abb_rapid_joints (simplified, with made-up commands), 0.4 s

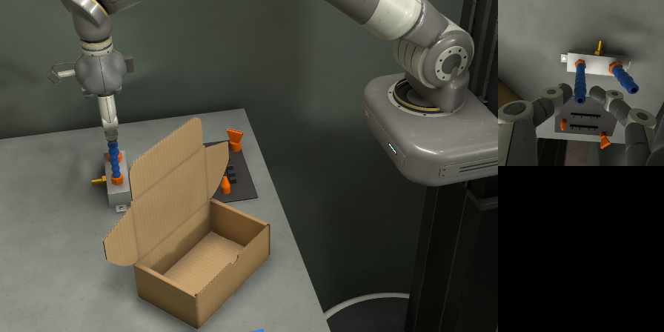R joints -6 46 -37 81 8 74 34, 667 -188 183, 0 0 -100, 0 -100 0, 23, tips 0 -24 176, 30 124 158, 0 22 178, -30 124 157. Torso joints 850. Base. Camera 718 1133 1040, -20 -77 -60, -96 26 -2
MoveAbsJ [-6.1,45.6,-36.6,81.1,7.8,74.1,34.3], v10, fine, tool0;
g_MoveTo 22.5;
Set_thumb [0.0,-24.0,176.0];
Set_index [30.3,124.0,157.7];
Set_middle [0.0,21.8,178.1];
Set_ring [-30.3,124.2,157.1];
Set_torso [849.8];
Set_base [0.0,0.0,0.0];

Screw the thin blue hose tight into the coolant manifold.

MoveAbsJ [1.6,42.6,-24.0,81.0,-1.2,71.3,-6.3], v150, fine, tool0;
g_MoveTo 22.7;
Set_thumb [0.0,-23.8,175.9];
Set_index [30.3,125.0,157.4];
Set_middle [0.0,21.7,178.0];
Set_ring [-30.3,124.1,157.1];
